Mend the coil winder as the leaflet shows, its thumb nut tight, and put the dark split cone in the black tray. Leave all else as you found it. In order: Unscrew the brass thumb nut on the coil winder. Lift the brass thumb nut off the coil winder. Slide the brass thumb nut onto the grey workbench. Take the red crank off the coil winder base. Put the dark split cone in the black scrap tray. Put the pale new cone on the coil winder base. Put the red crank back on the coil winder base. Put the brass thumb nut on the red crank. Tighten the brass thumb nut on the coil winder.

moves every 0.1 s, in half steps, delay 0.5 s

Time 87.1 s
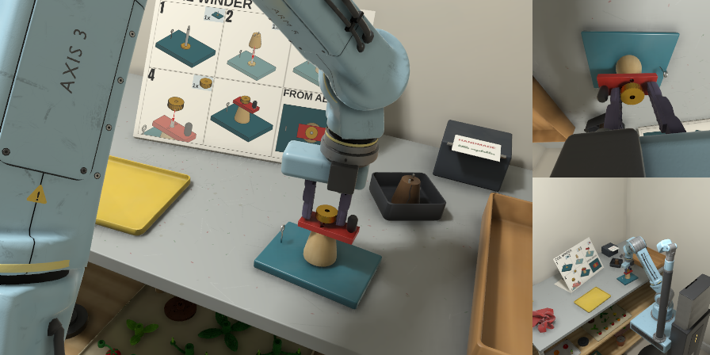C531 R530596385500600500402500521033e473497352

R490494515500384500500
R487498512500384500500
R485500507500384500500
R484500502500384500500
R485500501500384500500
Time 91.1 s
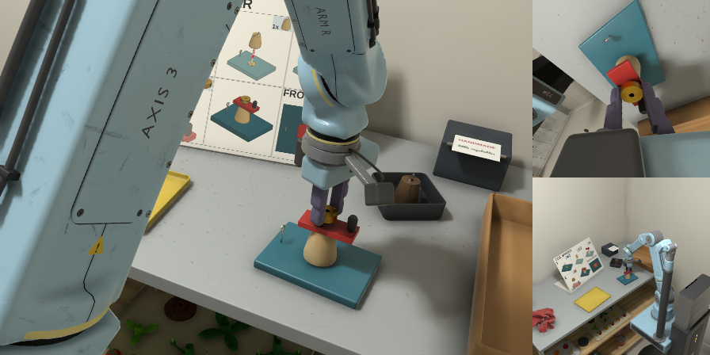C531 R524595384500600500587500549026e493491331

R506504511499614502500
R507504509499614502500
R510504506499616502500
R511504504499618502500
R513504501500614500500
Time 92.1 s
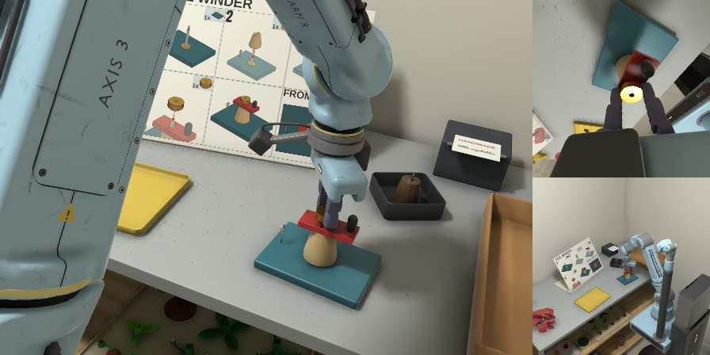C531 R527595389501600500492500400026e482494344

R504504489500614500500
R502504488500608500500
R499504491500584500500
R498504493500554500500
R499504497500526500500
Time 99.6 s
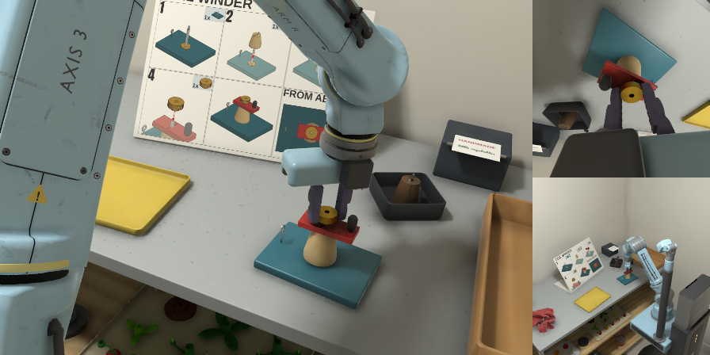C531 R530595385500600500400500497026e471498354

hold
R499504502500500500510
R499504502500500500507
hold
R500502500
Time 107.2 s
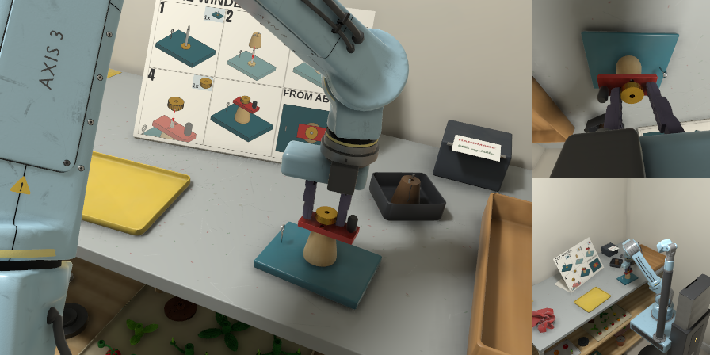C531 R530596385500600500404500527033e466502360

R499478515500394500500
R494484515500384500500
R492492514500384500500
R489496513500386500500
R486498508500384500500
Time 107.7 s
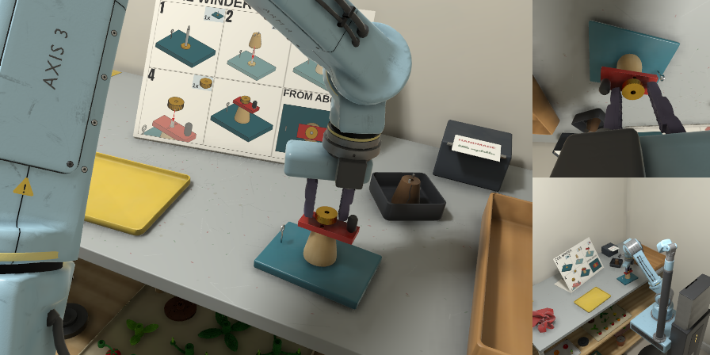C531 R531593386500600500400500491033e469499356

R483500504500384500500
R482500502500384500500
R484500498500384500500
R485500494500386500500
R488500493500386500500
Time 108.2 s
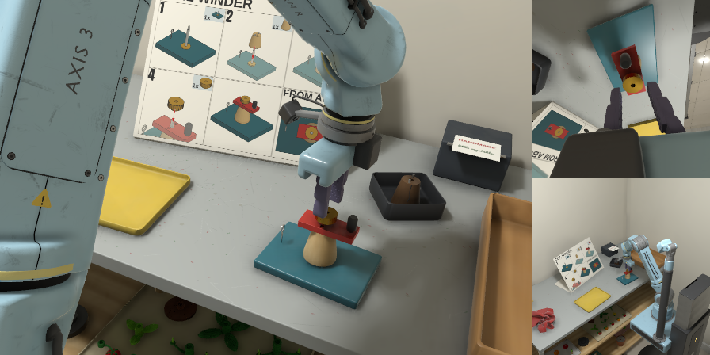C531 R528591389500600500474500403033e476494347

R489500489500386500500
R490500486500386500500
R493498485500388500500
R498500484500392500500
R501500485500394500500
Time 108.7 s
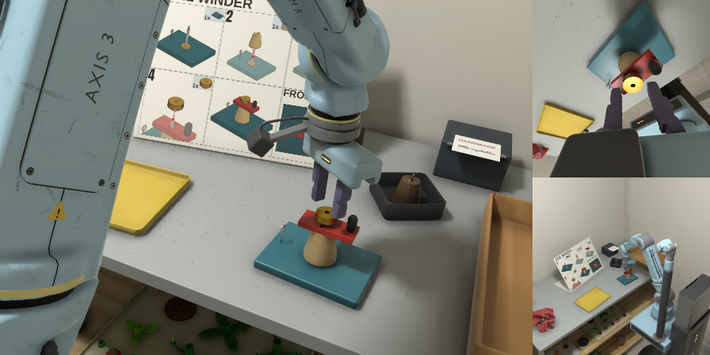C531 R524591388500600500574500433033e481491340

R505500487500394500500
R507500488500396500500
R509502488500394500500
R511502489500396500500
R514508492500392500500
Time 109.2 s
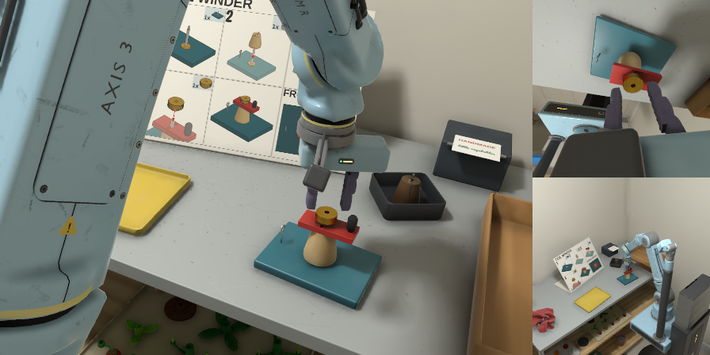C531 R523591384500600500595500531033e486489333

R515518495502392501500
R513522499502402501500e530512499
R509520504500426500500
R504514506500454500467
R503506503500480500500
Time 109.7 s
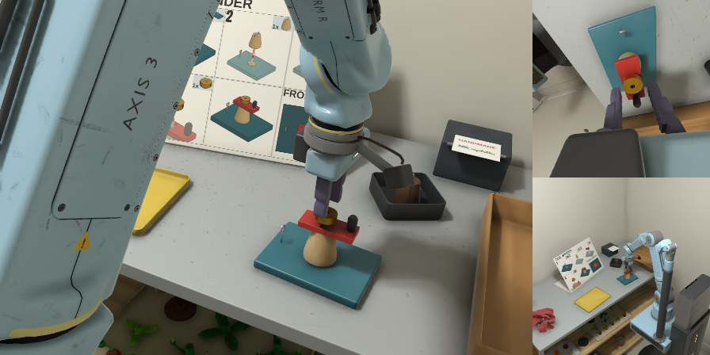C531 R526592382500600500524500597033e493490328

R501502503
hold
hold
hold
R499500502500510500500
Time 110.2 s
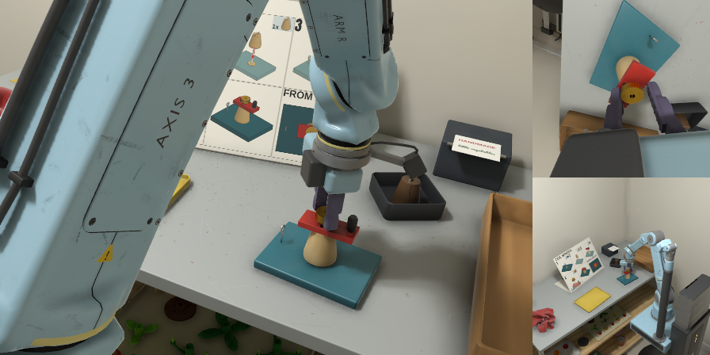C531 R528596382500600500475500597027e498492328

R496500500500528500500
R494500500500554500500
R491500501500584500500
R488500504500602500500
R489500506500608500500
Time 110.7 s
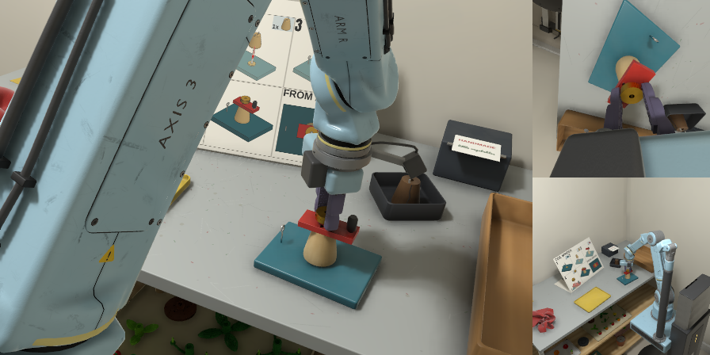C531 R527596382500600500481500598026e498492328

R490500509500608500500
R492502510500612500500
R494502510500608500500
R496502511500608500500
R498502512499612502500
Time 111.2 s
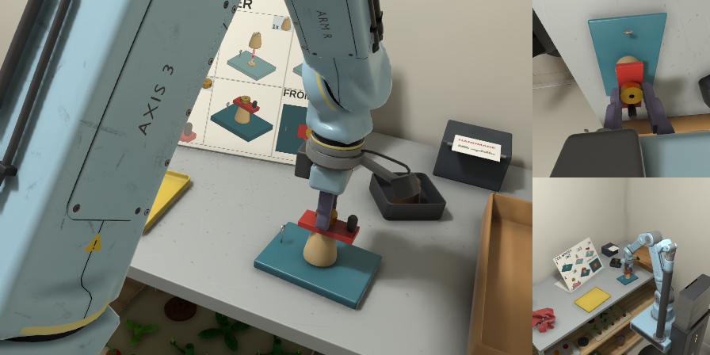C531 R525596383500600500553500585026e493491332

R499502513499610502500
R504502512500610500500
R505502510500610500500
R507502509500610500500
R510502508499610502500
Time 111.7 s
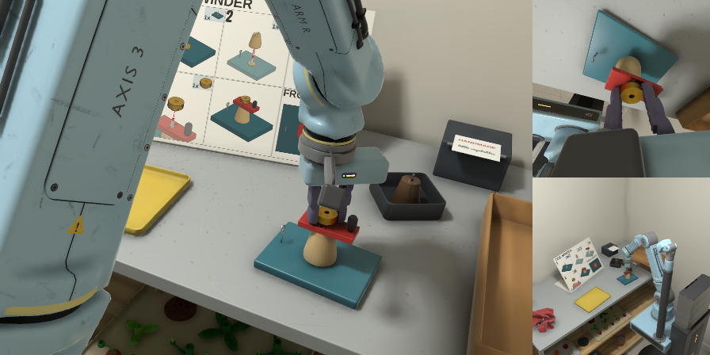C531 R524596386500600500600500496026e486491338

R510502506500612500500
R512502502500610500500e473512530
R513502501500610500500
R511502498500610500500
R510502495500610500500
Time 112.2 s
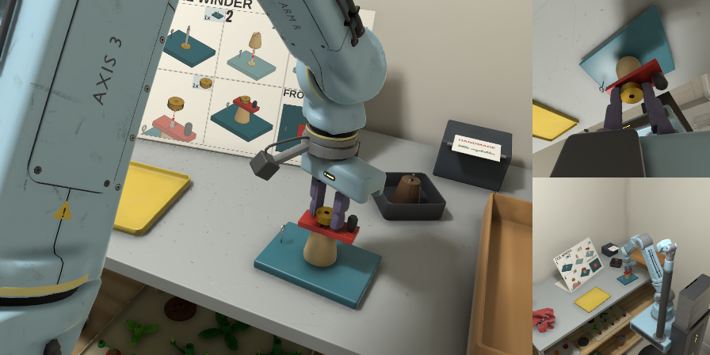C531 R525596388500600500547500412026e480494345

R509504493500610500500
R507504492500606500500
R505504491500596500500
R504504491500588500500
R502502488500584500500
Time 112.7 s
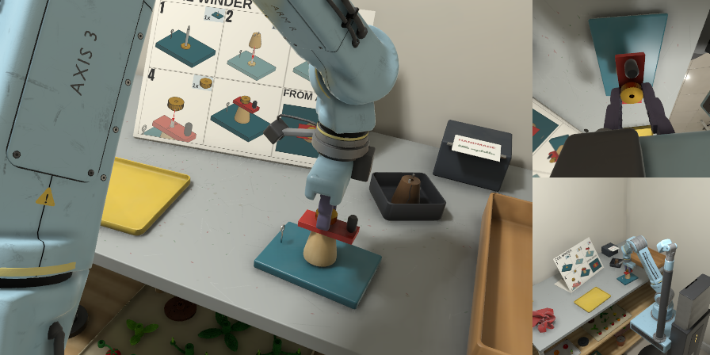C531 R529596388500600500439500421026e474497352

R501502492500568500500
R500502496500534500500
hold
hold
R501502498500502500510
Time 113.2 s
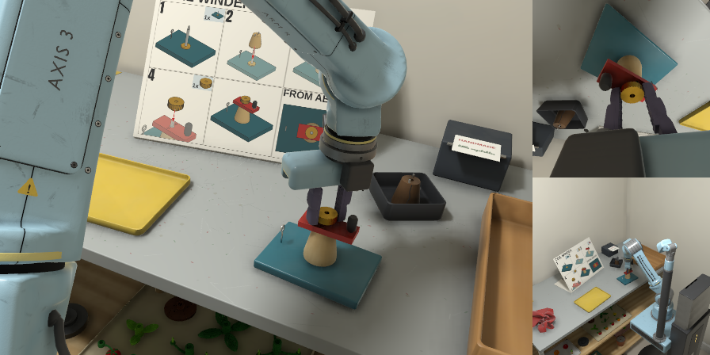C531 R530596386500600500401500487027e467501359

R501502498500502500504
R500498500
R502478501
R502452501500500500540
R503424499500500500540
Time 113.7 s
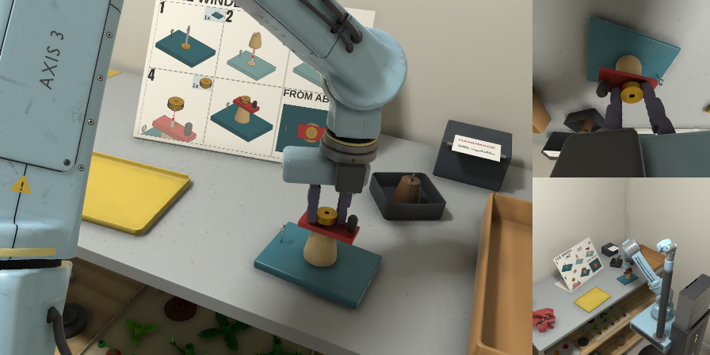C531 R530596386500600500400500501029e466502360

R503412499498500499540
R500424500
R499448502
R499474502
R500492500
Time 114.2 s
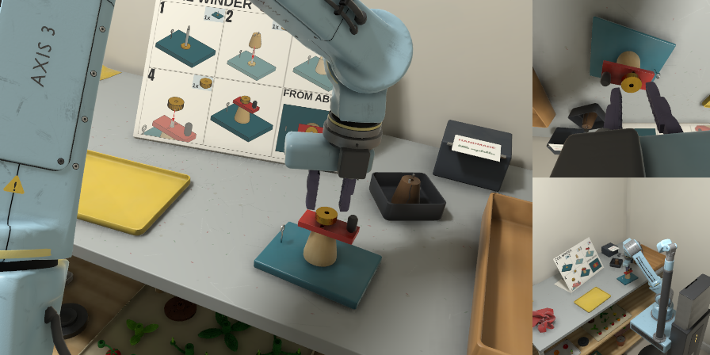C531 R531586386500600500400500502041e464498356

hold
hold
hold
hold
hold
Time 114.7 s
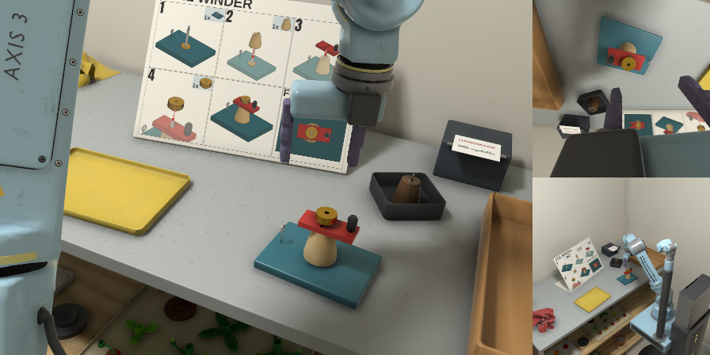C531 R530574386500600500400500502072e463495350

hold
hold
hold
hold
hold
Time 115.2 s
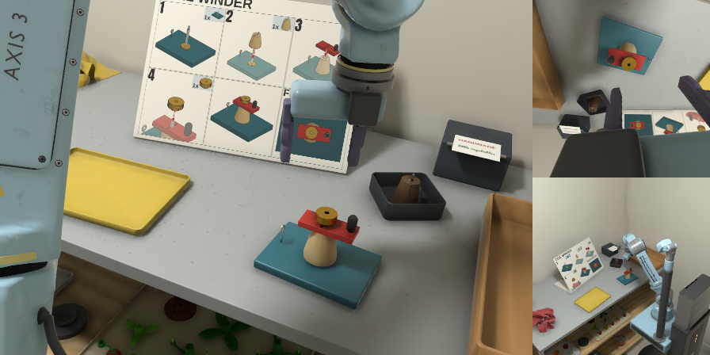C531 R531574385500600500400500502072e463495351

hold
hold
hold
hold
hold
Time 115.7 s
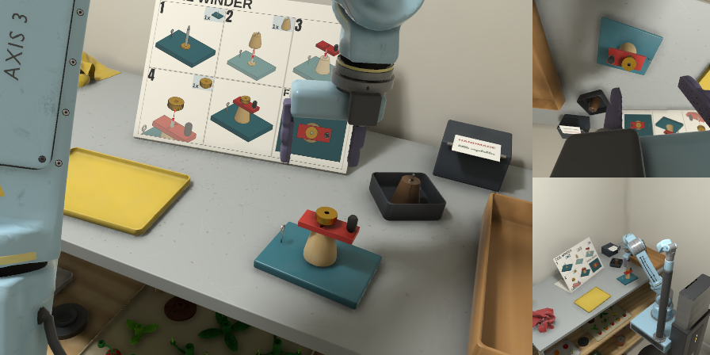C531 R531574386500600500400500502072e463495351

done
